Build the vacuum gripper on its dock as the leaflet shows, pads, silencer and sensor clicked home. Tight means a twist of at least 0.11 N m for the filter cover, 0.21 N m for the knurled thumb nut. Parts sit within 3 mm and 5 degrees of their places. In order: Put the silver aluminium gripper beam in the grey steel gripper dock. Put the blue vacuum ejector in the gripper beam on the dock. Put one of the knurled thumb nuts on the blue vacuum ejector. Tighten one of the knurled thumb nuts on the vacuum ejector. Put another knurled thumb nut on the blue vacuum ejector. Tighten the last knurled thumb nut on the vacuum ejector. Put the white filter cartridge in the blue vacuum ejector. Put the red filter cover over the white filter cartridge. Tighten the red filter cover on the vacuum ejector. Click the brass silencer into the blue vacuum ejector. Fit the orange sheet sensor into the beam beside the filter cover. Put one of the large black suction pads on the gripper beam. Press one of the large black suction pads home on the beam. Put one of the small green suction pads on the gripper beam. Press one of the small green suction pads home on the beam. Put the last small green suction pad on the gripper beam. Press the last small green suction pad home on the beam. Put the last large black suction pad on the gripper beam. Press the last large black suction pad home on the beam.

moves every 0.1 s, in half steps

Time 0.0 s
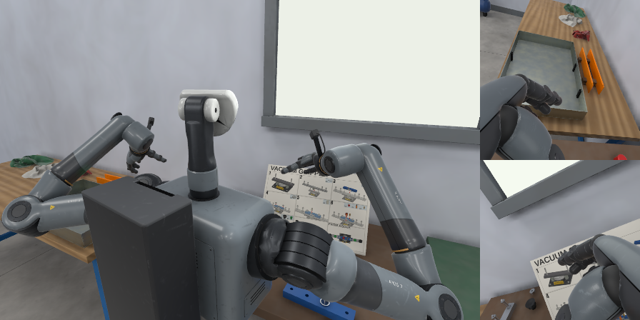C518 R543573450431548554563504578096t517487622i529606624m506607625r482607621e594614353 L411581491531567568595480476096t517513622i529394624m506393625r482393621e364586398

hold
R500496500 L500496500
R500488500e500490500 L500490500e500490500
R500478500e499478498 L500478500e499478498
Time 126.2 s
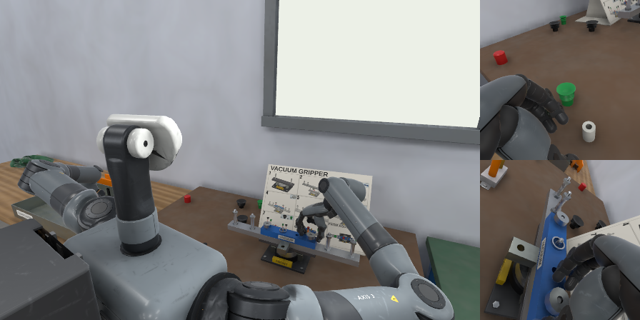C518 R558632442500600501430499571043t517517623i526577624m506577624r487540566e575600342 L373650493531587461421500438037t517480623i526427625m506427624r487460567e357570424

R496500501500406500500
R498500501500406500500
R498500501498406501500
R498498499498428499500
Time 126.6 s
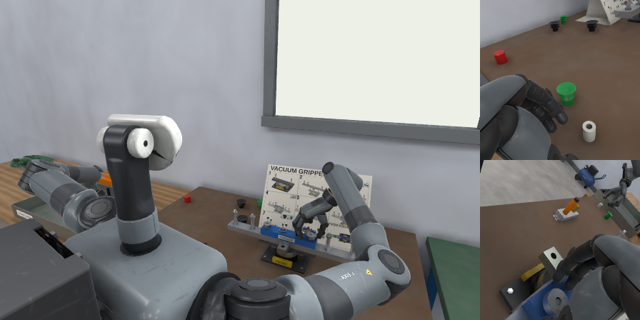C518 R558632443498600502400498501043t517517623i526577624m506577624r487540566e567597360 L373650493531587461421500438037t517480623i526427625m506427624r487460567e357570424

R498498499498464499500
hold
hold
hold
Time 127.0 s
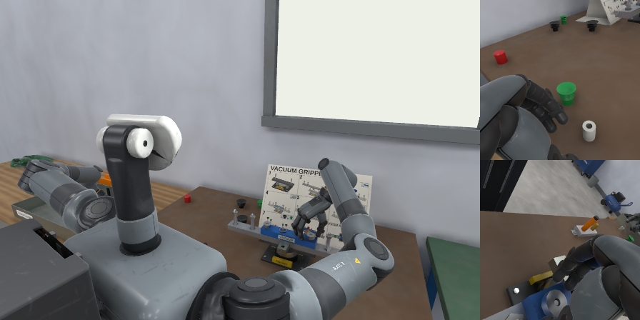C518 R558632443499600501401499485043t517517623i526577624m506577624r487540566e564596365 L373650493531587461421500438037t517480623i526427625m506427624r487460567e357570424

hold
R502500501t500502500i500498500m500498500
R506500500t500508500i499492500m500492500
Rt500511500i499489500m500489500
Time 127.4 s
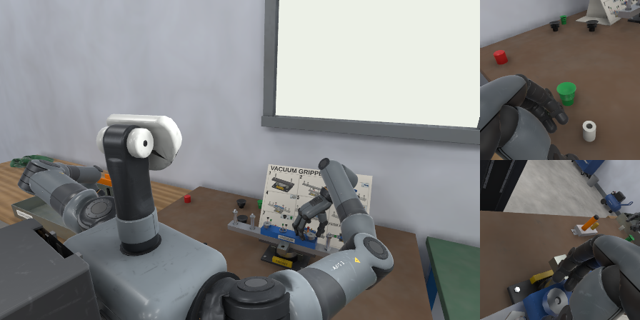C518 R558632443499600501401499485038t517519623i526574624m506574624r487540566e564595365 L373650493531587461421500438037t517480623i526427625m506427624r487460567e357570424

R502500499t500511500i499489500m500489500
Rt500509500i499490500m500490500
R500500500502504499500t500496500i500499500m500499500
R500502500500528500500t501510497i500495498m500496498r500500499
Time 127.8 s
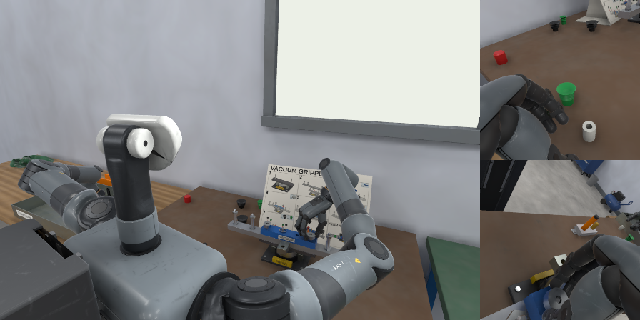C518 R559632443499600502401499486023t517526624i525565625m506565625r487540566e565596365 L373650493531587461421500438037t517480623i526427625m506427624r487460567e357570424

R502502499500552500500t502523492i499490496m500491495r500500497e531510451
R502500499501564502500t503533488i499485495m500487494
R499500498501564502500r500500497
R498498501499558502500t505531488i499482494m500486494r500500497
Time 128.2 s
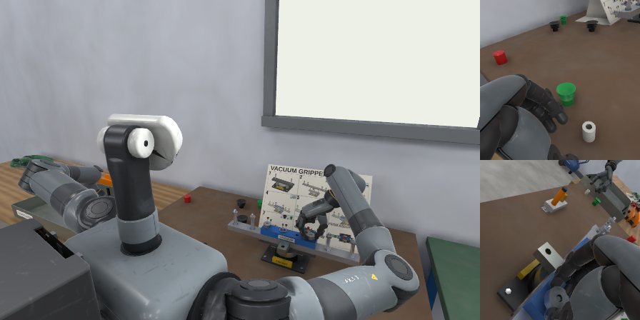C518 R559632443499600501404499529019t515529623i525566624m506564624r487540563e571599353 L373650493531587461421500438037t517480623i526427625m506427624r487460567e357570424

R498498501498548501500
R498500501500544500500t506528490i499484495m500487495r500500497
R498500501502544501500t505522493i499488497m500491497r500500497
R500498500501544502500t505522493
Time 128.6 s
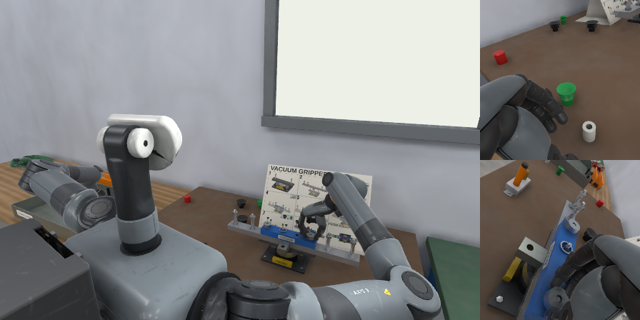C518 R559632443499600501418499557019t515528623i525565624m506563624r487540560e574600344 L373650493531587461421500438037t517480623i526427625m506427624r487460567e357570424

R498500501500544500500t505524492i499487496m500490496r500501498e512494463
R498500501500542500500t505522493i499487496m500490496r500501498
R498500501500542500500m500491496
R498500501501544502500t505526491i499486495m500490495r500501499
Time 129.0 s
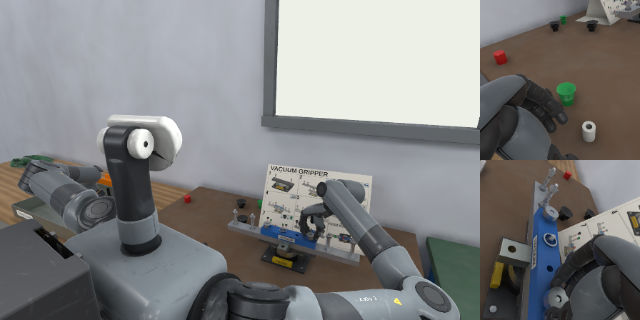C518 R559632443499600501444499583020t517528623i525565625m506563624r487541557e576599336 L373650493531587461421500438037t517480623i526427625m506427624r487460567e357570424

R498500501501544502500t505529489i499484495m500488495r500502499
R498498501500544500500t505532487i499483494m500487494
R498498501500544500500
R499498502500544500500
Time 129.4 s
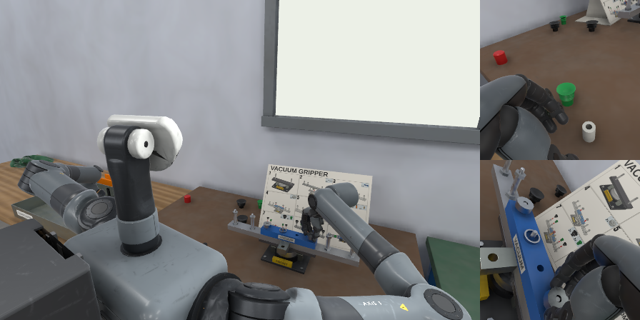C518 R558632443499600501474499597019t516528623i525565625m506563624r486543556e577599332 L373650493531587461421500438037t517480623i526427625m506427624r487460567e357570424

R499498502500544500500
R499498502500544500500
R499498502498544501500
R499498502498544501500
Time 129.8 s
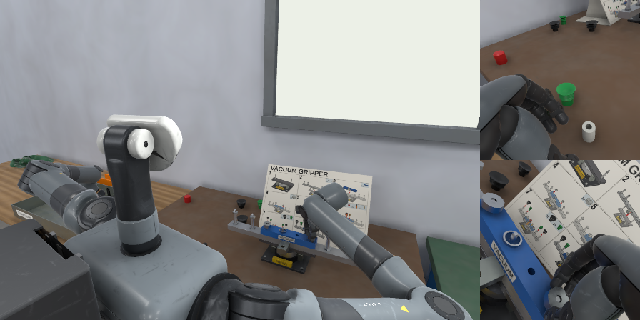C518 R558632443498600501507500600019t516528623i525565625m506563624r486543556e577599331 L373650493531587461421500438037t517480623i526427625m506427624r487460567e357570424

R499498502500544500500
R499498502500544500500e498502513
R499498504500544500500
R499498504500544500500
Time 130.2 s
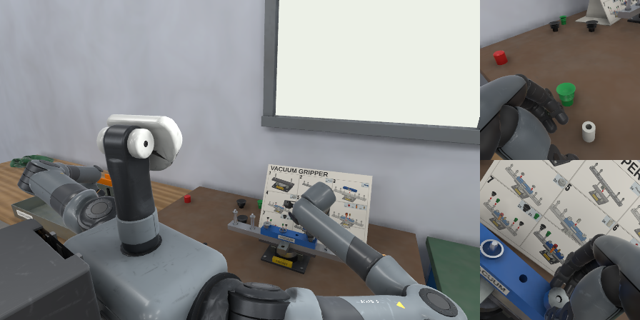C518 R558632443498600501538500592019t515528623i525564625m506563624r486543556e576600334 L373650493531587461421500438037t517480623i526427625m506427624r487460567e357570424

R499498504498544499500
R499498504498544499500t509532487
R499498504500546500500
R501498502500546500500
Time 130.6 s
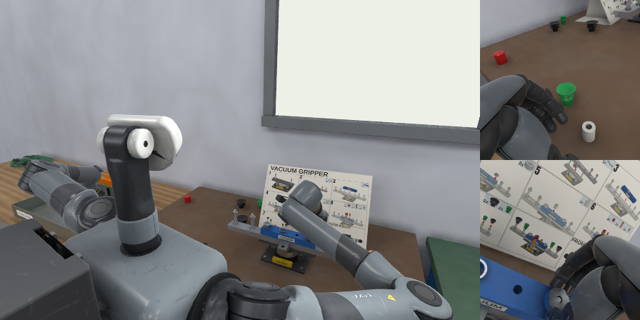C518 R558633443498600501566501575019t514528623i525564624m506563624r486543556e575602340 L373650493531587461421500438037t517480623i526427625m506427624r487460567e357570424

R499498504498544501500e489498539
R499498504498546501500
R501498502498544501500
R501498502498534499500t513532487
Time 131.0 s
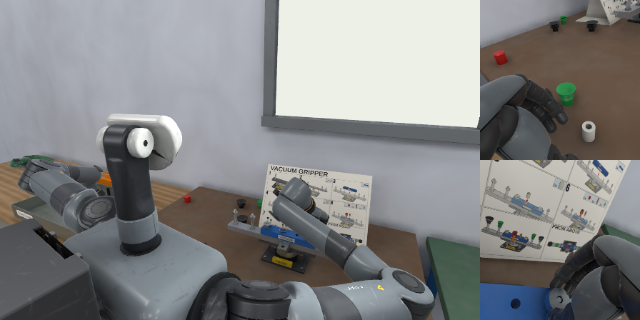C518 R558633443497600502585502553019t512528623i525564624m506564624r486543556e573602347 L373650493531587461421500438037t517480623i526427625m506427624r487460567e357570424

R501498502498522499500
R501498502500518500500
R501498502500518500500
R501498502498518501500t515533487
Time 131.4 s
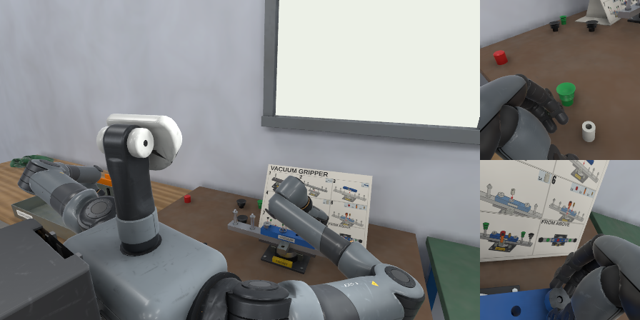C518 R558633443498600502592502538019t512528623i525563624m506564624r486543556e571603350 L373650493531587461421500438037t517480623i526427625m506427624r487460567e357570424

R500500500500498500500
hold
hold
hold
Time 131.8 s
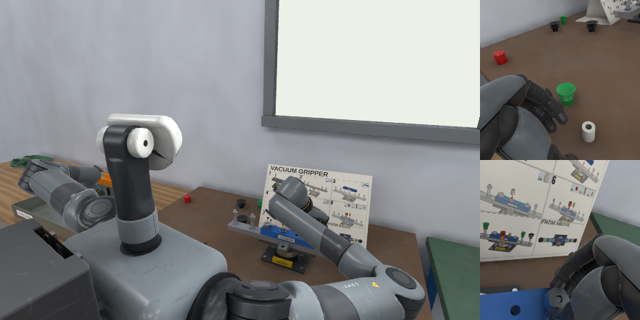C518 R558633443498600502592501540019t514528623i525564624m506564624r486543556e571603349 L373650493531587461421500438037t517480623i526427625m506427624r487460567e357570424

R499500502t515533486
Rt512527491i499487496m500489496 L500502500500498500500
Rt505511498i499495499m500496499 L510504493500488500500
Rt500499500i500501500m500501500 L521508487500478500500
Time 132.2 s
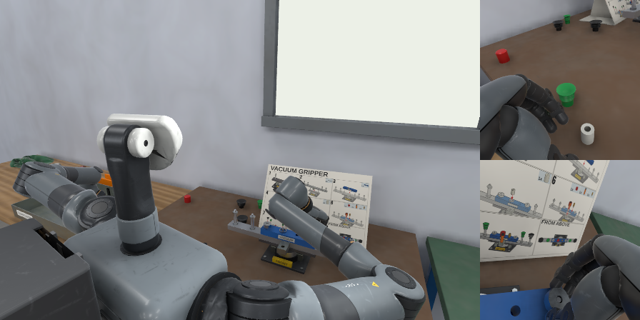C518 R558633443498600502592501540020t514527623i525564625m506564624r486543556e571603349 L375650492532587462423500436037t517480623i526427625m506427624r487460567e355570421

Rt500499500 L528508483500470500500
Rt501499500i500502500m500502500 L532510480500466500500
Rt501498500i500502500m500502500 L528516483499474498500
Rt501495500i500505500m500505500r500499501 L523524485499486498500
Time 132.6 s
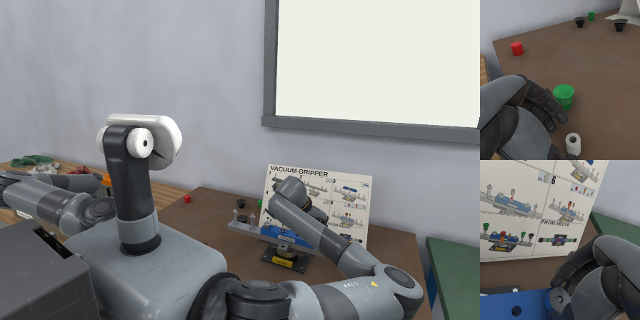C518 R558632443497600502592502539026t513524623i525567625m506567624r486543556e571603350 L381653488540586470440500420037t517480623i526427625m506427624r487460567e350572408

Rt503490500i501510500m500511500r500499505 L516528491
R500498500t503492500r500497506 L510524493t500498500i500502500m500502500
R502480499502500501500t502496500m500505500r500498507 L505512496t500495500i500505500m500505500
R503460497505498503500r500499505
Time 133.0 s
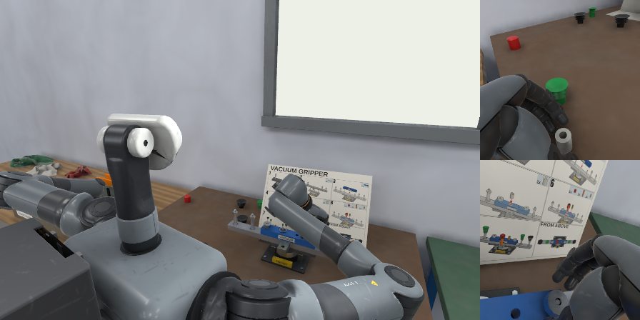C518 R558630444497600503592502539044t516516623i526576625m506577624r487540563e571603350 L383657487541586470441500419031t517478623i526430625m506430624r487460567e349572408

R503444495514492506500t501500500r500500504 Lt500496500i500505500m500505500
R505438496524488511500 Lt500497500i500505500m500505500
R510436497529488514500e518492451 Lt500497500i500505500m500505500
R514436498529486514500t500502500i500498500m500498500r500500501 Lt500497500i500505500m500505500
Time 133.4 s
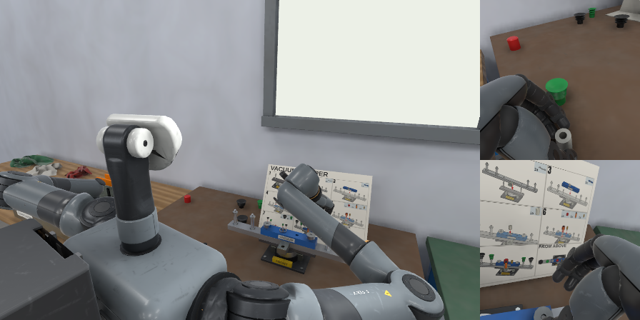C518 R559616443488597520588501547043t517516623i526576625m506576624r487540566e574601343 L383657487541586470441500419022t517474623i525436625m506436625r487460567e349572408

R517438501530486516500t500506500i500497500 Lt500496500i500505500m500505500
R521440506529486518500t500501500i500498500m500499500 Li500505500m500505500
R527446513529486518500t500506500i500497500m500497500 Lt499496500i500505500m500505500
R535454519529486518500t500499500i500499500m500499500 Lt500496500i499505500m500505500
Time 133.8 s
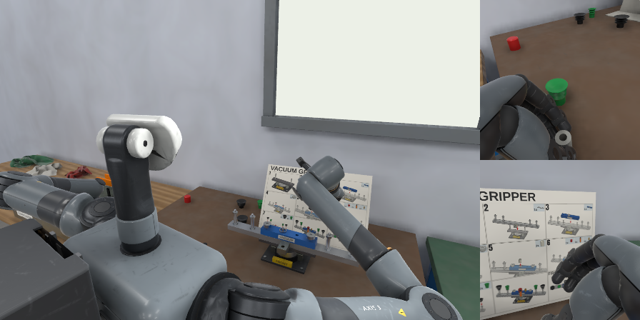C518 R564603446472588538582501557036t517521623i526573625m506574624r487540567e576601334 L383657487541586470441500419014t517471624i525440625m506441625r487460567e350572408

R536480521524488516500i500501500 Lt500501500i500500499m500505500
R530506522521492513500t500498500i500501500 Lt501495499i500504499m500502499
R516518518514494510500 Lt502481494i499509496m500507496r500500497
R505520509508496506500 Lt502474491i499512496m500509495
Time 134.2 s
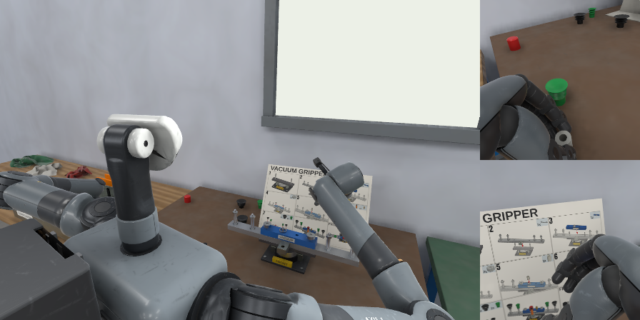C518 R569604450462580547579501562038t517519623i526574625m506574624r487540567e576606331 L383657487541586470441500419011t517470623i525442625m506443624r487460566e349572408

R499514502 Lm500509495r500500497
Li499513495m500511494r500500497
Lt502477492i499514495r500500497
Lt502476492m500512494r500500497
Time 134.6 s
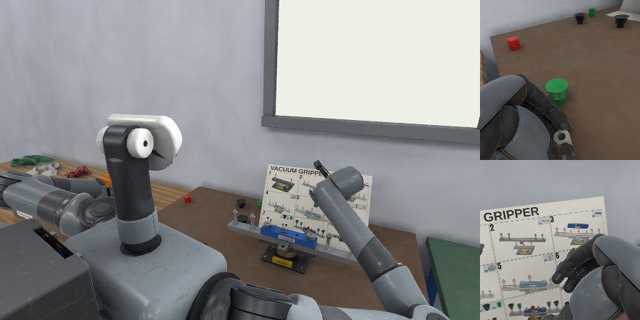C518 R569605451462579548578501562038t517519623i526574625m506574624r487540567e575607330 L383657487541586470441500419009t517468623i524442625m506443625r487460562e349572408

Lt503476491r500500497
Li499514494m500513493
Lt503474490i499515494r500499497
Li499516494m500514493
L500500500t503473489
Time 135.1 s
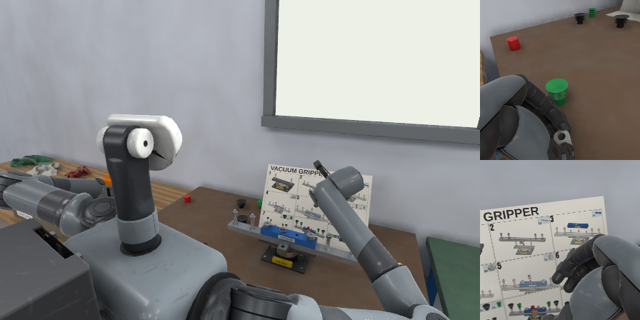C518 R569605451462579548579501562038t517519623i526574625m506574624r487540567e575607330 L383657487541586470441500419009t517468623i524442625m506443625r487459558e349572408

L500486500r500499499
L504468501
L520448502501502502500
L541434504502504501500
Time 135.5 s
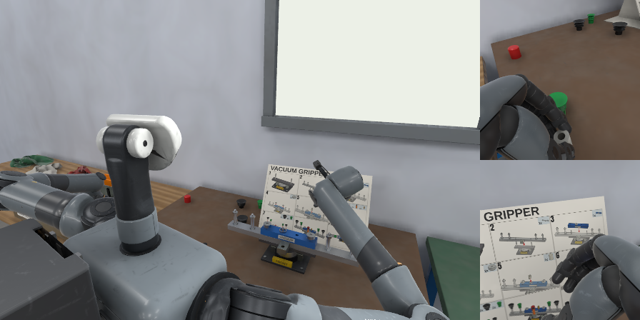C518 R568605451462579548578501562038t517519623i526574625m506574624r487540567e575607330 L386649487540587470440500420009t517468623i525442625m506443625r487458557e349571405

L565428507502504501500t503471488i499517493m500516491r500499499
L582432508500504500500t504470487i499518492
L595440509500506500500
L600446507502506501500
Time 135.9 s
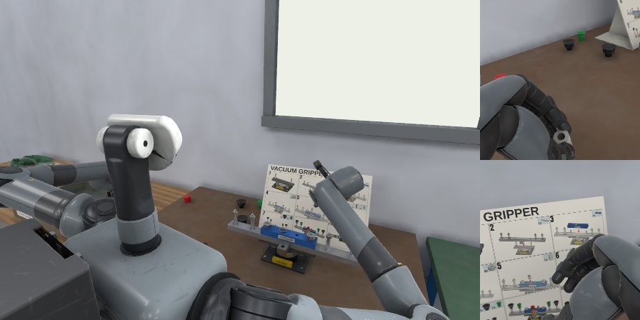C518 R569605451462579548579501562038t517519623i526574625m506574624r487540567e575607330 L404635489538587469437500422009t517468623i524442625m506443625r486457556e349567404

L601450503502504501500
L602454500502504499500
L606458499502504499500
L608460498502504499500
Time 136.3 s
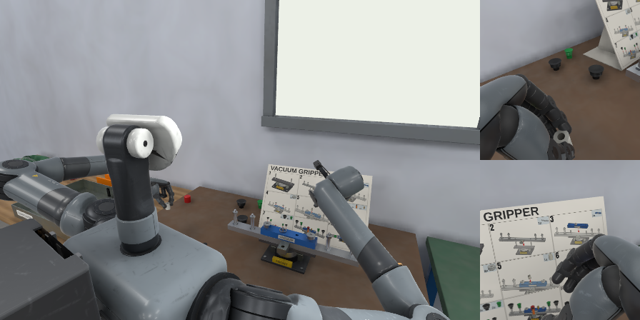C518 R568605451462579548579501562038t517519623i526574625m506574624r487540567e575607330 L427625489536588469435500424009t517468623i524442625m506443625r486457556e352565409

L607464495502504499500
L606466491502506501500
L607468488
L609470486502504499500
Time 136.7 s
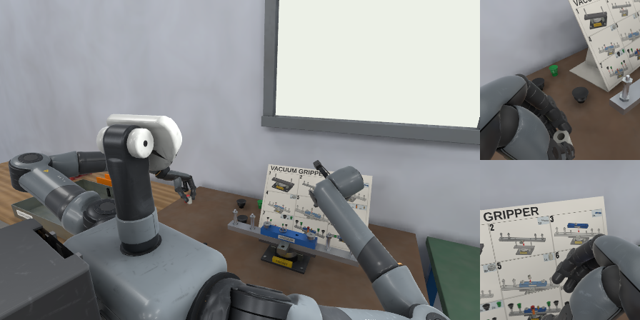C518 R569605451462579548579501562038t517519623i526574625m506574624r487540567e575607330 L450619487534589469432500427009t517467623i524442625m506443625r486457556e356563418

L608472484502504499500
L609474479502506499500
L608476478502504499500
L608478476502504499500
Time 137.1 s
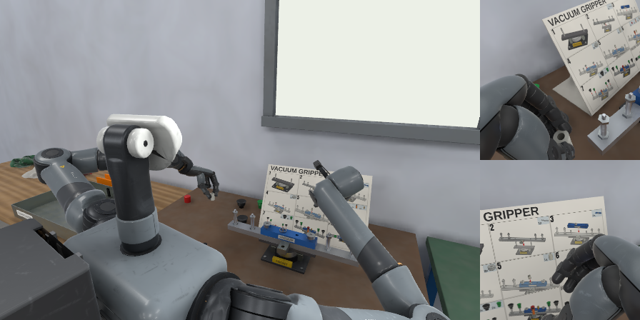C518 R569605451462579548579501562038t517519623i526574625m506574624r487540567e575607330 L471614483532589469429501429009t517467623i524442625m506443625r486457556e363563430

L606482472502504499500e550498556
L608484469502504501500
L607484465504504501500
L605490462502504499500
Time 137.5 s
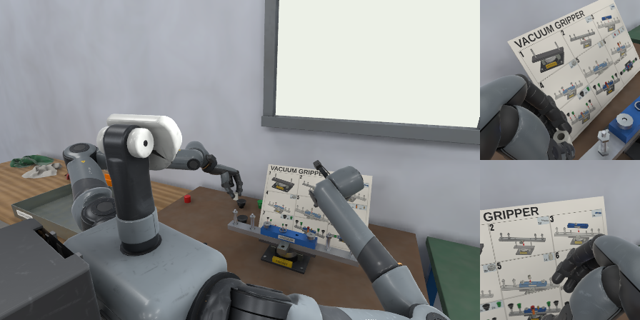C518 R569605451462579548579501562038t517519623i526574625m506574624r487540567e575607330 L494610476530590469427501432009t517467623i524442625m506443625r486457556e376563443

L605494460502504499500
L604498458502504499500
L603504454502504499500m500517490e584498537
L599510449502504499500e585498531
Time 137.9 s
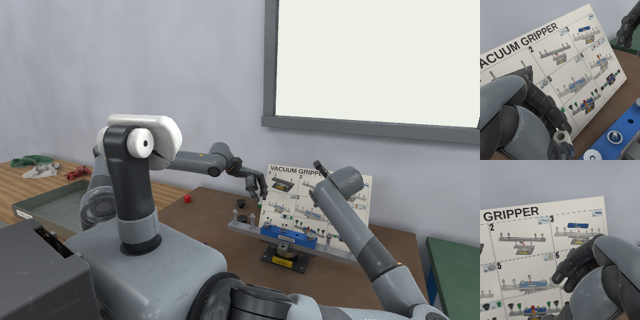C518 R569605451462579548579501562038t517519623i526574625m506574624r487540567e575607330 L519610465528591469424501435009t517468623i524442625m506443625r486457556e394563452

L592524447502504499500e585506526
L584538447502504501500
L562552458502504499500
L539558476502504499500
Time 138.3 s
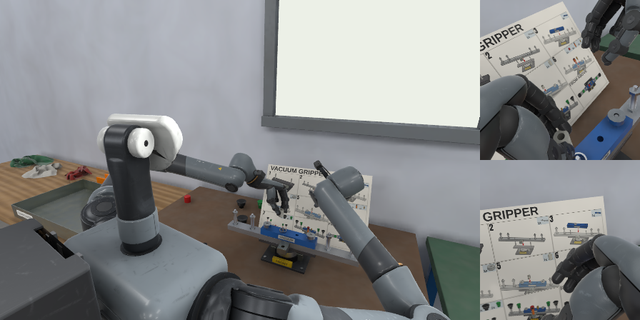C518 R569605450462579548579501562038t517519623i526574625m506574624r487540567e575607330 L536619455527591469422501437009t517468623i524442625m506443625r486457556e411566457

R498500501 L515548489
L503532497
L498516501
L498506501
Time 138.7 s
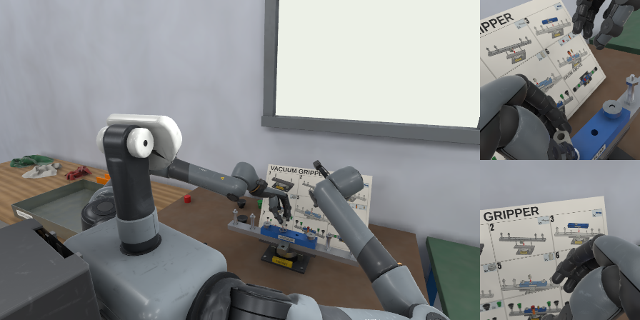C518 R568605451462579548579501562038t517519623i526574625m506574624r487540567e575607330 L537625454527591469422502438009t517468623i524442625m506443625r486457556e414570458

hold
hold
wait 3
L499504498504500499500
L498508494508500498500
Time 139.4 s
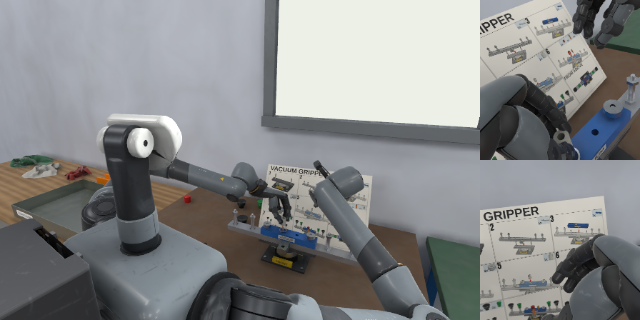C518 R568605451462579548578501562038t517519623i526574625m506574624r487540567e575607330 L537625454527591469422502438009t517468623i524442625m506443625r486457556e414570458

L498510494
L499510496
L499512498
L500512500
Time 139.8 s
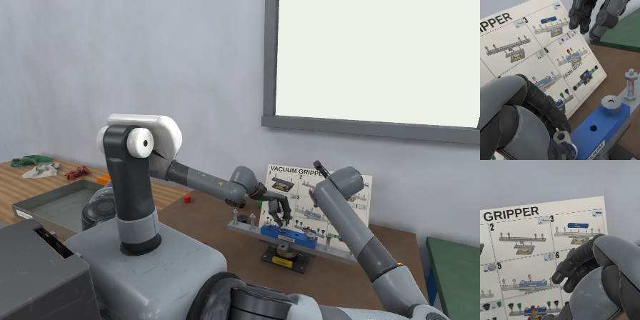C518 R568605451462579548579501562038t517519623i526574625m506574624r487540567e575607330 L536627453528592472422505438009t517468623i524442625m506443625r486457556e413572459

L500512500
L500512500
L500510500e500498500
L499510498
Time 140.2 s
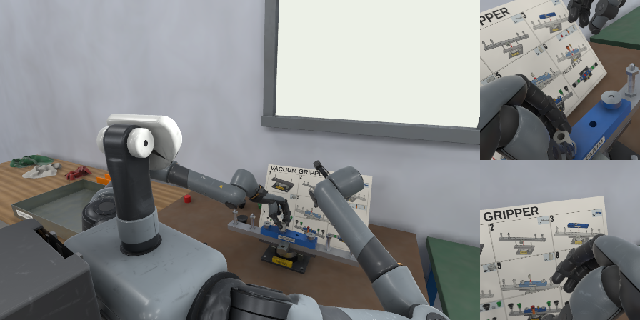C518 R569605451462579548579501562038t517519623i526574625m506574624r487540567e575607330 L536630453528592472422505438009t517468623i524442625m506443625r486457556e414573459

L499510498
L499512498
L500508500
L500500500
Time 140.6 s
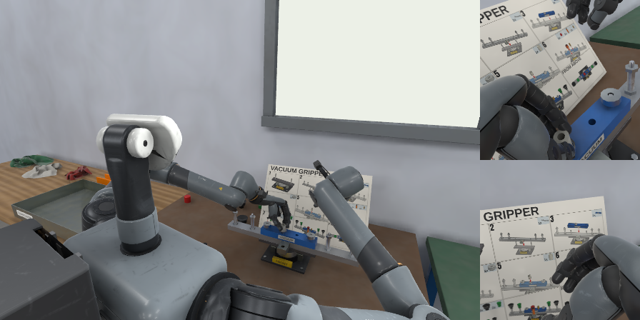C518 R568605451462579548579501562038t517519623i526574625m506574624r487540567e575607330 L537631453528592472422505438009t517468623i524442625m506443625r486457556e414573459

hold
L500500500
hold
hold
hold
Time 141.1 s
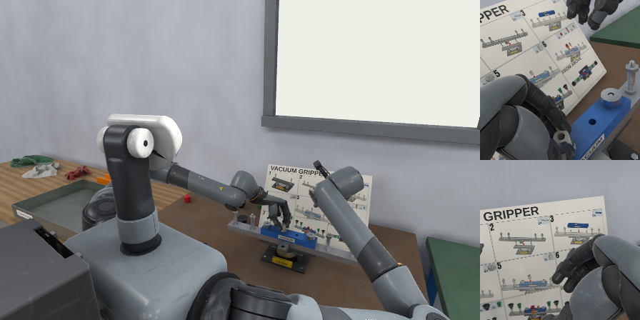C518 R568605451462579548579501562038t517519623i526574625m506574624r487540567e575607330 L537631453528592472422505438009t517468623i524442625m506443625r486457556e414573459

R500482500 Lt503477492i499513495m500513493
R499460498 L498496501t501492498i500504499m500505498
R501440498 L493476504t500501500i500499500m500499500
R501428498 L485452511501496502500t500501500i500499500m500498500
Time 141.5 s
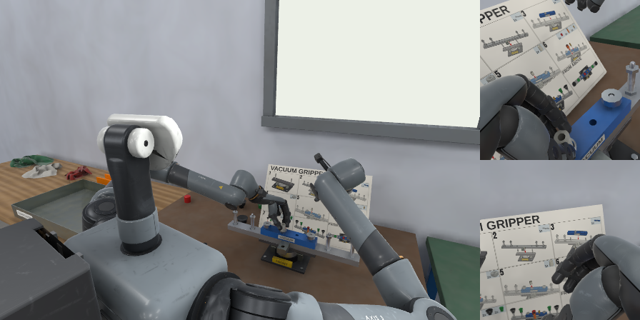C518 R569600450462579548578501562038t517519623i526574625m506574624r487540567e576604332 L536631454528592472422504438010t517469623i525441625m506443625r486457556e413572459

R499430498 L467436529503490503500t500502500i500499500m500498500
R498444499 L449432545506484505500t500502500i500498500m500497500
R496474501 L434448558504480505500t500505500i501493500m500493500r500501502
R497498503 L426466566504480505500t500502500i500496500m500495500r500501504e442476480
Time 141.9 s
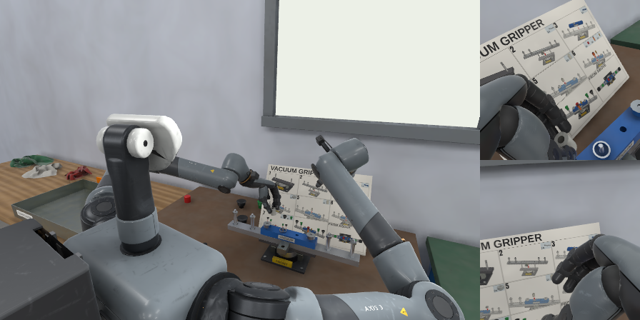C518 R569586450462579548578501562038t517519623i526574625m506574624r487540567e576599336 L526617463528593478429504430017t517472623i525438625m506438625r486457556e404566456

R499508504 L423480569504480507500t500506500i501492500m500492500r500501505e444484480
L423488571504480507500t500510500i501490500m500489500r500501505e446490479
R500502500 L422496572504480507500t500515500i501485499m500485499r500501505e450496480
L421500570504480507500t500511500m500488500r500501505e452498479
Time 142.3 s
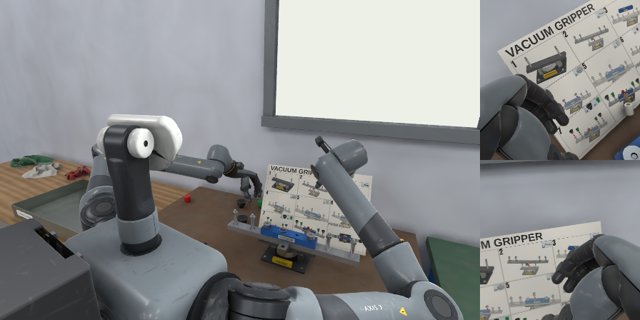C518 R568588451462579547578501562038t517519623i526574625m506574624r487540567e576599336 L509614479526595485440504420039t517482624i526426625m506426625r487459563e391563451

L421504570502480508500t500506500i501493500m500493500e456500480
L422508572502480508500e463498480
L422510572502480508500e468502483
L422512572503480510500r500500501e470504484
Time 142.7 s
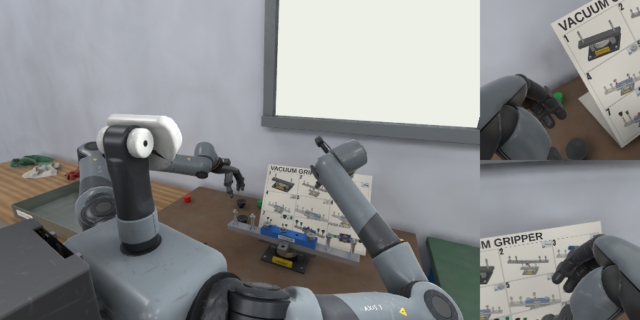C518 R568588451462579548578501562038t517519623i526574625m506574624r487540567e576599336 L492615495523597490453503412052t517488623i527419625m506419625r487459566e383563447

L421514570503480510500
L421516570504480507500
L423518569502480508500
L423520571502480508500
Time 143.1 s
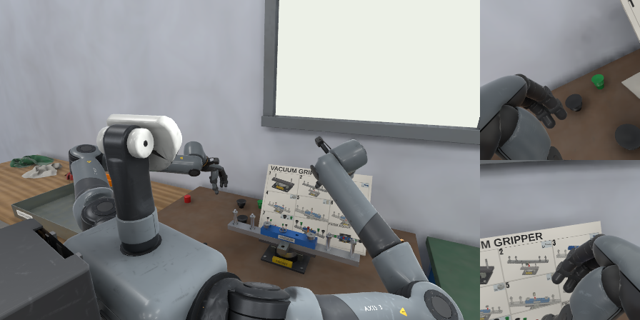C518 R568588451462579548579501562038t517519623i526574625m506574624r487540567e576599336 L475619510518598495466502406052t517488623i527419625m506419625r487459567e378565445

L423520571502480508500
L423522569500480508500
L425522569500480508500
L425524569502480508500e506502505
